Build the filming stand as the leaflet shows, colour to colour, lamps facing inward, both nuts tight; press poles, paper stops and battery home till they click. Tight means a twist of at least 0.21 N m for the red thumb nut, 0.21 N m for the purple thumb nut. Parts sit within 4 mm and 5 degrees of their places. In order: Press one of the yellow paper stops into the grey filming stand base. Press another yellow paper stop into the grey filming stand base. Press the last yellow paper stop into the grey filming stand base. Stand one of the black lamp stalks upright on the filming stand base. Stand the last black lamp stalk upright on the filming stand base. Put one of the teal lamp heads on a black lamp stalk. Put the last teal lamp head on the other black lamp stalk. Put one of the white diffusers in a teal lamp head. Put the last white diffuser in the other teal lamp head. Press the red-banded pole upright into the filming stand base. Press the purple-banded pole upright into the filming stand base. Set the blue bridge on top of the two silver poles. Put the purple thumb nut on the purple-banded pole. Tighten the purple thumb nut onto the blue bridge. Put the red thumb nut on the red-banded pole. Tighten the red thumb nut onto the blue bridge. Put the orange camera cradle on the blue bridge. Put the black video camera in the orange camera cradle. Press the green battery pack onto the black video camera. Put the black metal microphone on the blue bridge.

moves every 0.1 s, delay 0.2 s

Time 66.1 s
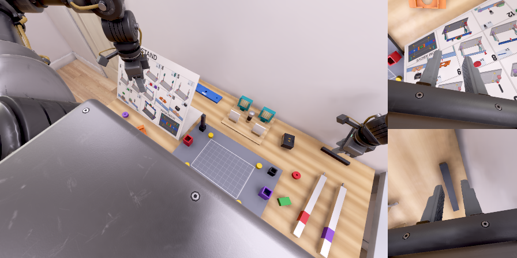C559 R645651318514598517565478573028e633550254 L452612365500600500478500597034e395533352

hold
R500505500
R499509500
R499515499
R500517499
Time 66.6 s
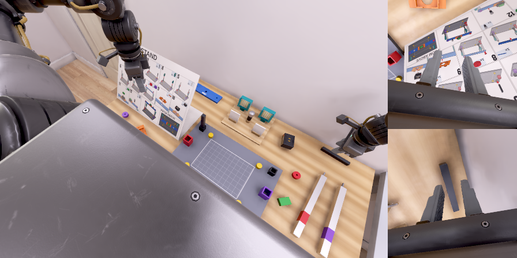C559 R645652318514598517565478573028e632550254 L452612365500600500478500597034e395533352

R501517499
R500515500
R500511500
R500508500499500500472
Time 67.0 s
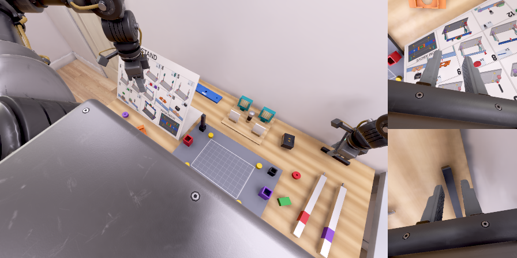C559 R645658318514598517565478573028e631555255 L452612365500600500478500597034e395533352

hold
R500500500
hold
hold
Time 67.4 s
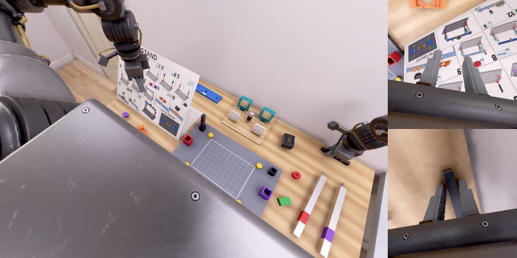C559 R645662318514598516565479573013e630557256 L452612365500600500478500597034e395533352

hold
hold
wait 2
R500493500
R499486500501500500500
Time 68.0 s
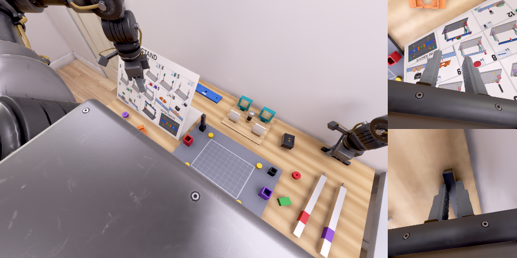C559 R645662318514598516565479573013e630557256 L452612365500600500478500597034e395533352

R498481501504499504500
R495479500507498508500
R491475499510497512500
R485472497511496514500
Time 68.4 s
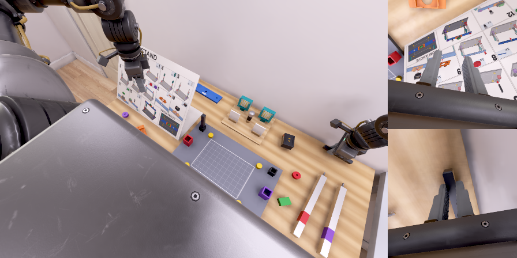C559 R644657318513598518565478573013e632554254 L452612365500600500478500597034e395533351

R479473495512496515500
R475475494512496515500
R471479492512496516500
R469482491512496516500
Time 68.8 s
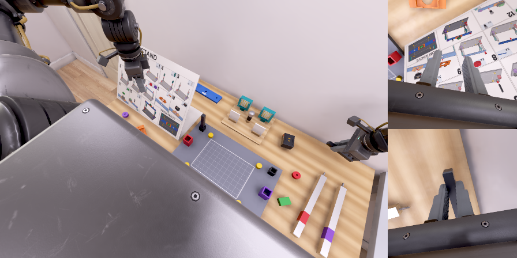C559 R637645317492594534566479572013e643549236 L452612365500600500478500597034e395533352

R467485490512496516500
R466487490511496517500
R466488490511496517500
R466489489511496517500
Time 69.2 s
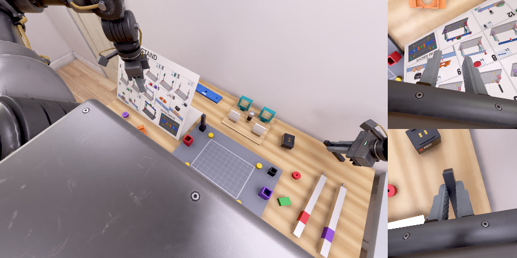C559 R625638313471583548566481573013e647553222 L452612365500600500478500597034e395533352

R466491488511496517500
R466492488511497517500e502518477
R466492488510497517500
R466493488510496517500
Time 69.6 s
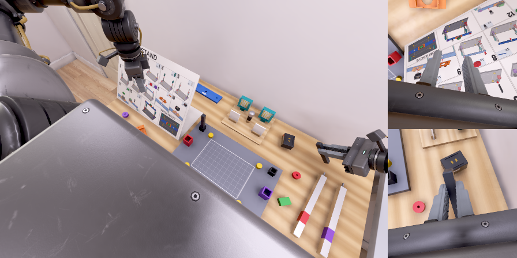C559 R613634310453568556566485574013e649558213 L452612365500600500478500597034e395533352

R467493488510496517500
R466494487510496517500
R467494487510496517500
R467495487510496518500
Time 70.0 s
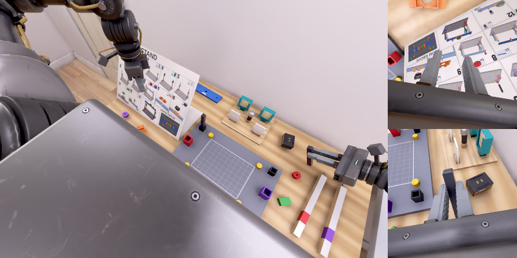C559 R599631305436547562565490575013e649566206 L452612365500600500478500597034e395533352

R468495488509497517500
R469496488508497517500
R473496489507497515500
R479498490506497512500
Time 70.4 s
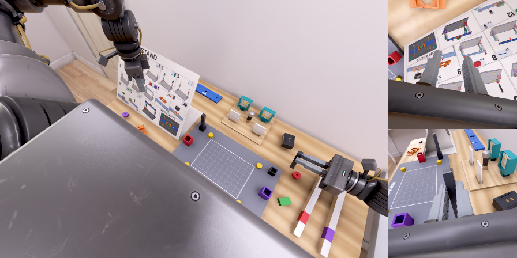C559 R584629299424519563563496578013e645579201 L452612365500600500478500597034e395533352

R485499493504498509500
R490500496503499506500
hold
hold
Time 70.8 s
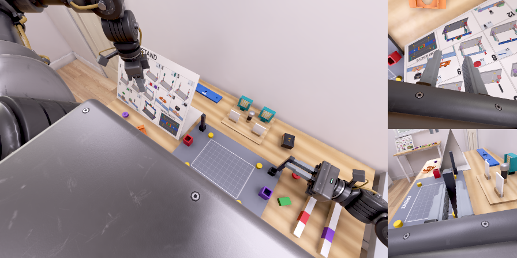C559 R576628296421502561561500579013e642586201 L452612365500600500478500597034e395533352

R500500500
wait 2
R500501500
R500503500500499500500
R499506500
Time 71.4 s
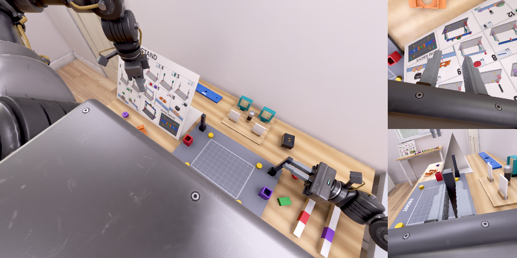C559 R575628296421500561561500579013e642587201 L452612365500600500478500597034e395533352

R499507500
R500506500
R500506500
R500506500
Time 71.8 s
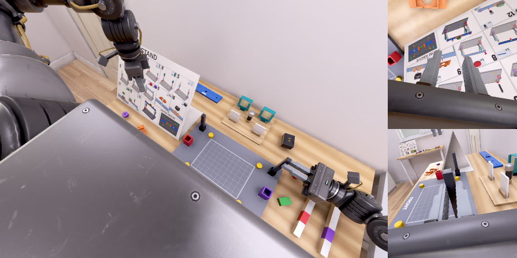C559 R575630296420500560560500580013e642588201 L452612365500600500478500597034e395533351

R500506500
R500506500
R500507499
R500508500499500499500
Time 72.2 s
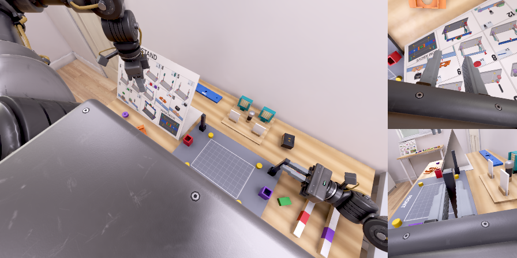C559 R575632296420500560560500580013e641589202 L452612365500600500478500597034e395533352

R500506500
R500506500
R500506499
R500506500
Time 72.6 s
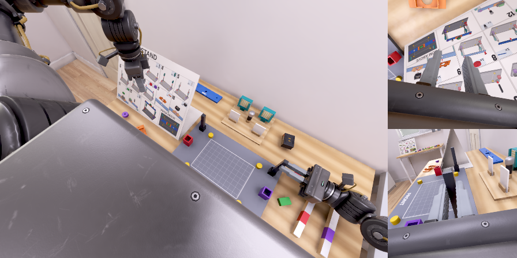C559 R575635296420501560560500580013e641590202 L452612365500600500478500597034e395533351

R500506500
R500506500
R500504499
R500503499
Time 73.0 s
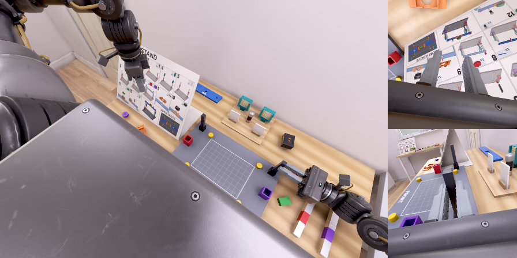C559 R575637296420501560560500580013e640592203 L452612365500600500478500597034e395533352

hold
hold
R500500500500500500515 L506495498500499500500
R501500499 L513490496500497500500
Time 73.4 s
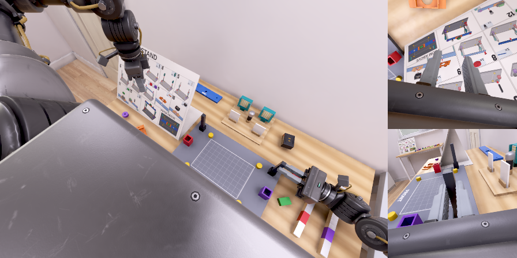C559 R575638296420500560560500580013e640593203 L452612365500600500478500597034e395533352

R506500496 L525489492500496500500
R512499491499500500500 L535492487500494500500
R518499487498501499500 L545497480500493500500e545475519
R522497484496502497500 L551500475500492500500
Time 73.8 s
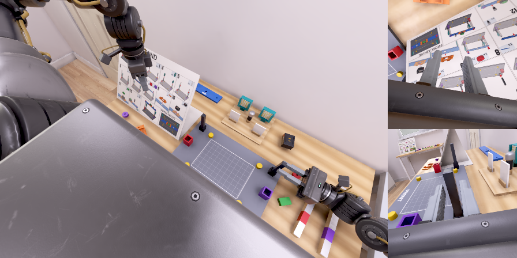C559 R576638295420500560560500580028e640592203 L457609363500600500474500597034e399529354

R524493484492503493500 L553503473500492500500
R524486485489505489500e515459477 L554504473500492499500
R524481485487506487500 L554506474499492499500
R524479485486506487500 L554507477499491499500
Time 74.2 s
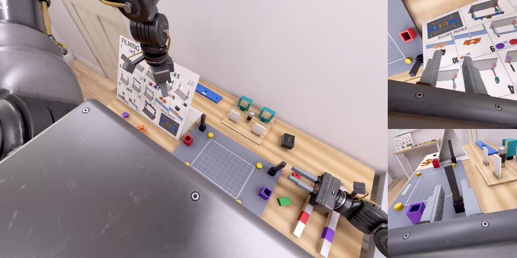C559 R585636289422511562563502578028e644581193 L479609353499600501463499593034e427519363

R525480484486506488500 L556508481500491499500
R526481484486506488500 L558509487500491499500e566498501
R527483483486506488500 L559510496500490500500
R528483483486506487500 L558511505500490500500
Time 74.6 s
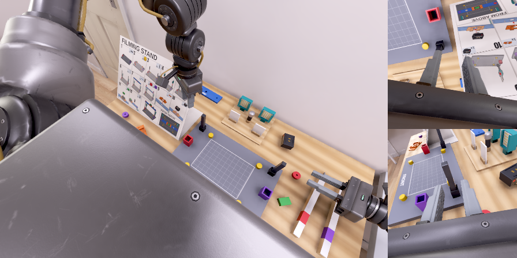C559 R594630283431533564569505572028e647568185 L498612345499600500453500588034e448517366

R528486482486505487500 L556512515500490499500
R529486481486505487500 L553512523500491499536
R530487481486506488500 L550512529500491499500e536513494
R531488480486506488500 L548513534501492499500e536513492
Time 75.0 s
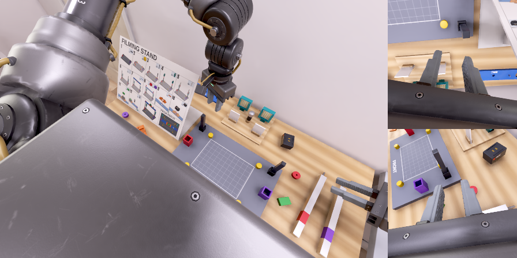C559 R607623275446559560577505564028e646555174 L524617347499600500440500580034e475521364

R531489480486506488500 L545514537501492499500e535515491
R530489480486505488500 L543516539501492500500e538520489
R527491483488505489500 L542519540501492500500e538527488
R522494486490504491500 L539522537501492499500e541534485
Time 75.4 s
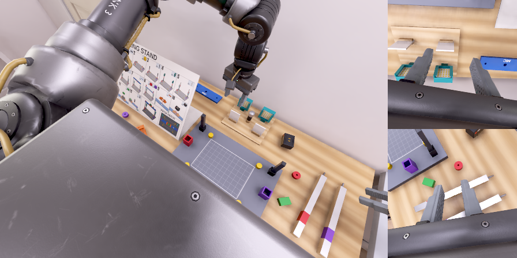C559 R619617266463577551583503556028e645548170 L544623360500600499431500572070e491528360

R516496490493503494500 L532525531501492499500
R510498493495501496500 L524525523501494500500
L514521516501496500500
R500499499499500499500 L507515509501497499500
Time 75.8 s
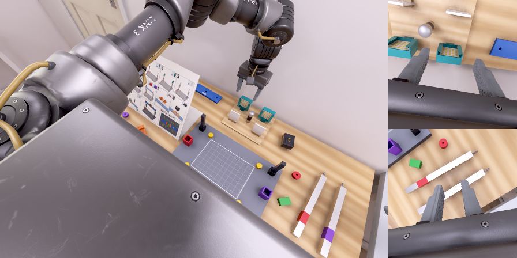C559 R627615261474586543586500552028e645546170 L557630371500600499424500565070e502538355

R499499500 L501508505
hold
L499500502
hold
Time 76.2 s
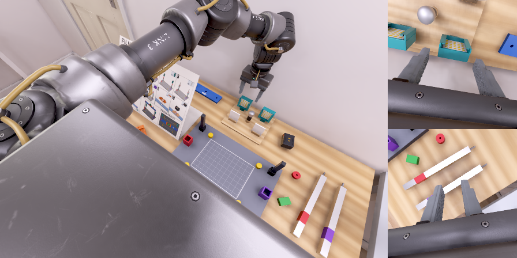C559 R628615260476588541586500551028e646545170 L562637375500600500421500561070e509545352

hold
L500504501
L500509502500499500500
L500516502
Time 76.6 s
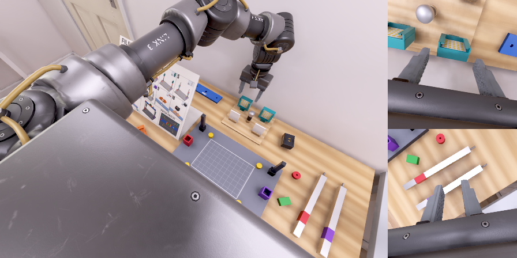C559 R628615260475588541586500551028e646545170 L562637376500600500421500562070e508545352

L499519501500499500500
L499519500
L500516500
L500512500
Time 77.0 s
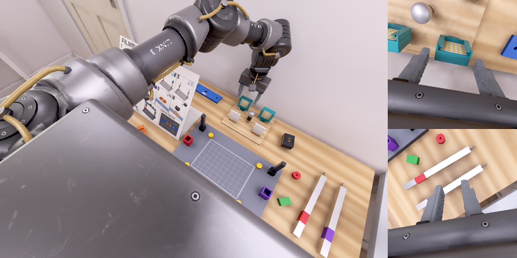C559 R628615260475588541586500551028e646545170 L562643376500600500420500561070e510549351

R500500500 L500508500500500500460
L500504500500499500460
L500501500500499500460
L500499501500500500460
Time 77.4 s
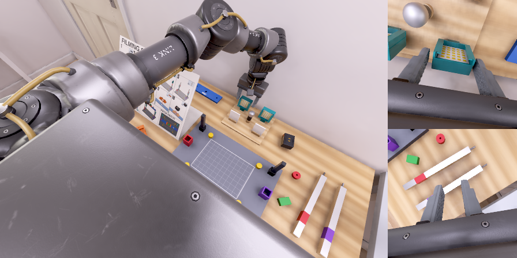C559 R628615260475588541586500551028e646545170 L562648376500600500420500561069e511553350

L499499500500500500490
L500499500500500500490
L500499500500500500490
hold
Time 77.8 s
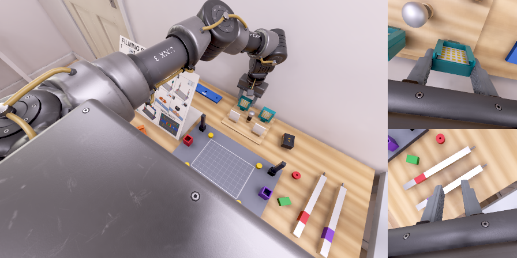C559 R628615260475588541586500551028e646545170 L562648376500600500420500560055e511554350

hold
hold
L500493500
L500486500
L500478499500502500500
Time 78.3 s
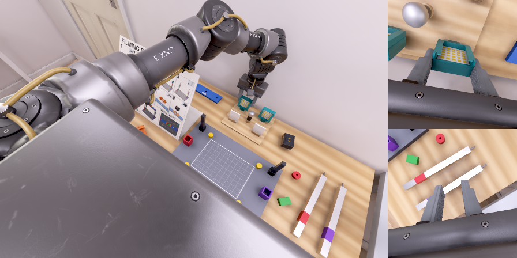C559 R628615260475588541586500551028e646545170 L562648376500600500420500560055e511553350

L500474496500506500500
L502467488500513500500
L504463477500520500500
L506464464500525501500
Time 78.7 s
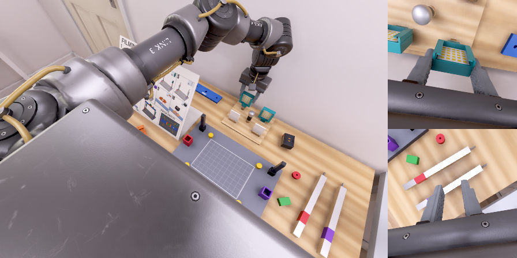C559 R628615260475588541586500551028e646545170 L562639375500600500424500564055e509548351

L508467454500527501500
L509473449500528500500
L509477447499528500500
L509481446499528500500
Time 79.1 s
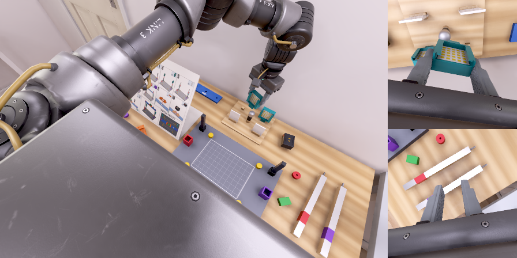C559 R628615260475588541586500551028e646545170 L565625360500600501450499587055e508535351

L510483446499528501500
L510484445500528500500
L510485444500528500500
L510486444499528500500e518483476
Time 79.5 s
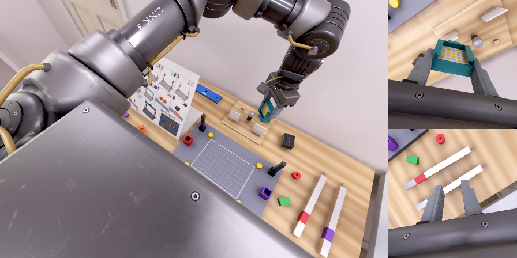C559 R628615260475588541586500551028e646545170 L569618338500600500488500599055e511527347

L510488444499528501500
L510490444500527500500
L510494446500526500500
L508500453500523500500
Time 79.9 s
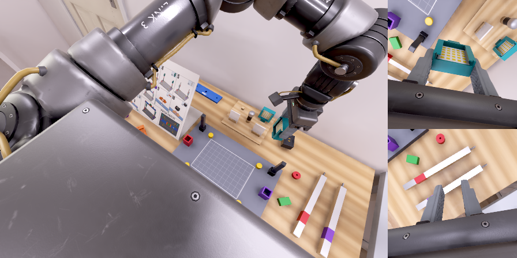C559 R628615260475588541586500551028e646545170 L573612316500600500527500596055e518520337

L506504462499520500500
L504508476499514500500
L502509487499509500500
L501507495500504500500
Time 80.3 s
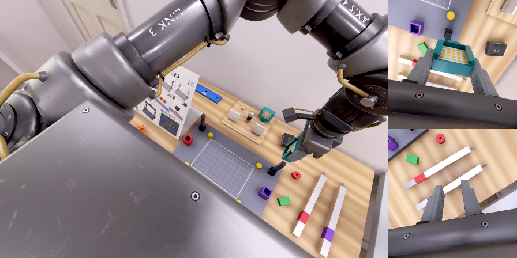C559 R628615260475588541586500551028e646545171 L576612298500600500556500583055e525519327

hold
hold
hold
L499501500
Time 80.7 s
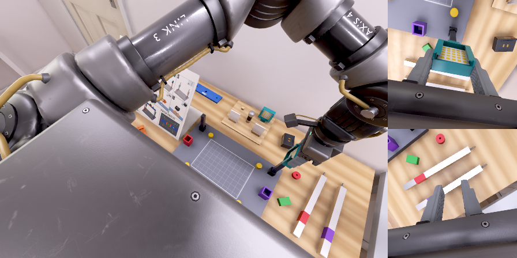C559 R628615260475588541586500551028e646545171 L576615295500600500560500580055e528520324

L499503501
L500505501
L500506500
L500506499
L500506500
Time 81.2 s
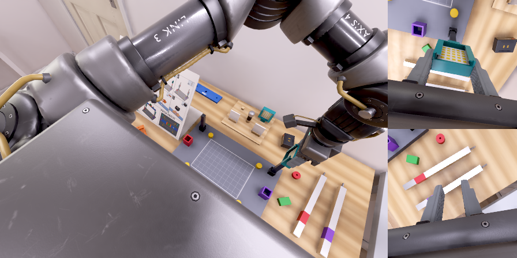C559 R628615260475588541586500551028e646545170 L576616296500600500560500580055e528522325

L500505500e501501499
L499505500e501501499
L499505500e501502500
L500506500e501505501
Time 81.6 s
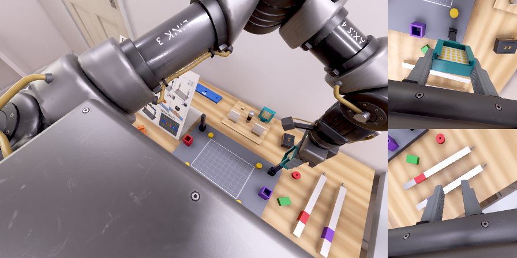C559 R628615260475588541586500551028e646545170 L576619295500600500560500580055e529523324

L500506500e501504500
L500506500
L500505500
L499506500
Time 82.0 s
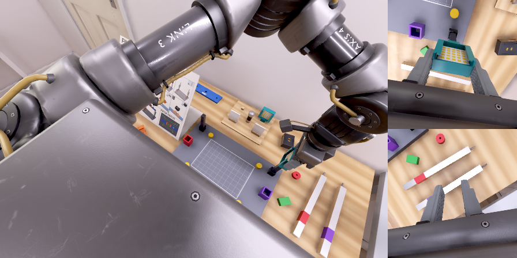C559 R628615260475588541586500551028e646545171 L576621295500600500560500580055e529524324

L499505500
L500504501
hold
hold
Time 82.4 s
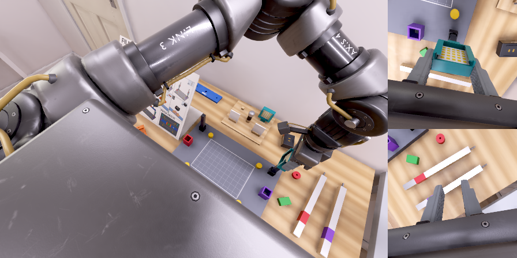C559 R628615260475588541586500551028e646545170 L576623295500600500560500580055e529526324

hold
L500501500500500500515
L499498500
L499492500
L500485501
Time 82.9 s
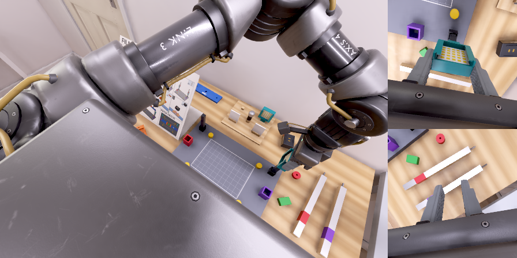C559 R628615260475588541586500551028e646545171 L576623295500600500560500580055e530526325

L500477502500497500500
L500474505500494500500
L501478515500488500500
L503486528500482500500
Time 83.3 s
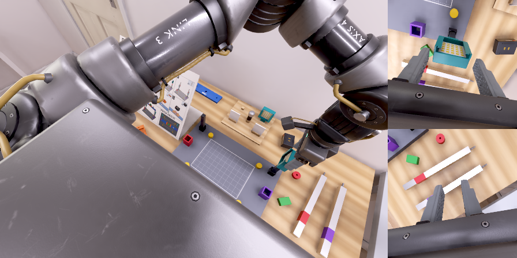C559 R628615260475588541586500551028e646545171 L576615296500600500557500582070e527521325

L505495541500475500500
L505503549500470500500e491507517
L505508553500468500500e492512517
L506511555500467500500e493516516
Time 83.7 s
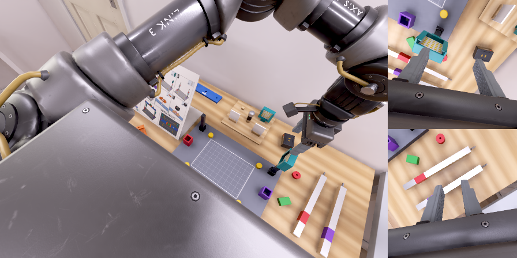C559 R628615260475588541586500551028e646545171 L578612308500600500533500594070e525520329

L506514555500466500500e496520513
L506515554501466500500
L506518553501467500500
L506520552501467500500
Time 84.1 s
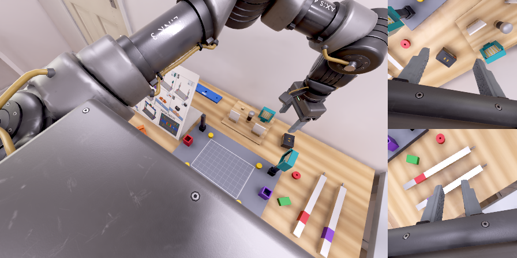C559 R628615260475588541586500551028e646545170 L580617330499600499487501599070e522526335

L505524549501467499500
L505528544501469499500
L504530534501473500500
L504528522500478500500
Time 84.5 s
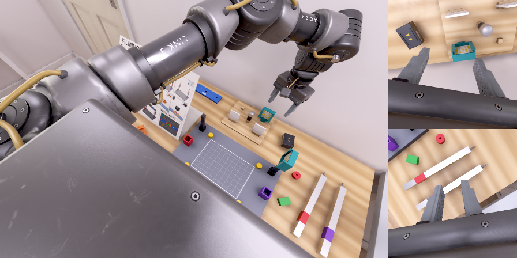C559 R628615260476588541586500551028e646545171 L582625351500600500443500582070e524537336

L503522512500484500500
L501516505501490499500e504517494
L501508501501495499500e500505501
Le500501502
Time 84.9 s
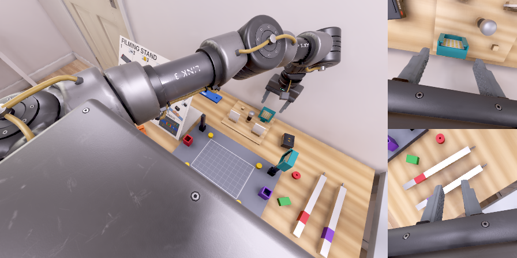C559 R628615260475588541586500551028e646545171 L583636359499600499422500563070e530552329

hold
hold
hold
hold
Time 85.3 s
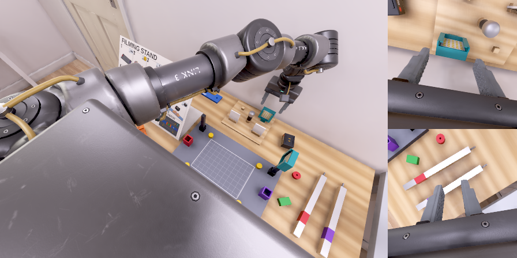C559 R628615260475588541586500551028e646545171 L583637359500600500421500561070e530553329

L499505500
L500510500
L500516500
L501519500
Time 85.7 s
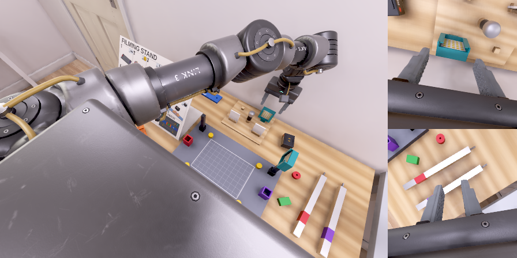C559 R628615260475588541586500551028e646545171 L583638359500600500421500561070e530554329

L500519500
L500516500
L499512500
L500509500500499500460
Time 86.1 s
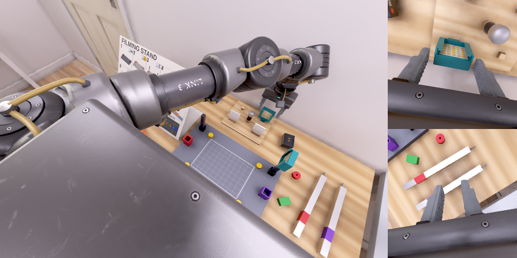C559 R628615260475588541586500551028e646545170 L583646359500600500421500561070e531561325

L500504500500499500460
L500501500500500500460
L500499500500500500460
L500499501500500500490
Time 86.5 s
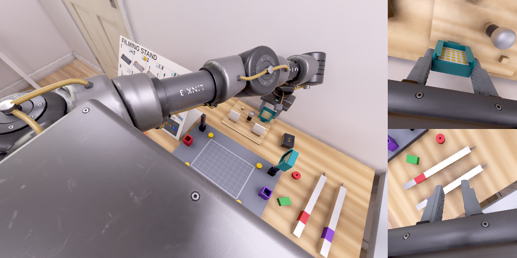C559 R628615260475588541586500551028e646545171 L583649359500600500420500560056e532563324

L500499500500500500490
L500499500500500500490
hold
hold
hold
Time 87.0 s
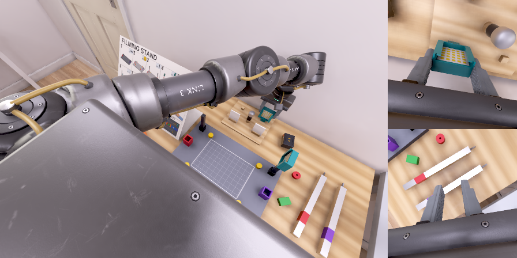C559 R628615260475588541586500551028e646545170 L583648359500600500420500560055e532563324

L500493500
L500486500500501500500
L499480500500504500500e498481510
L499479500500508500500e495478512
L497477500500519500500
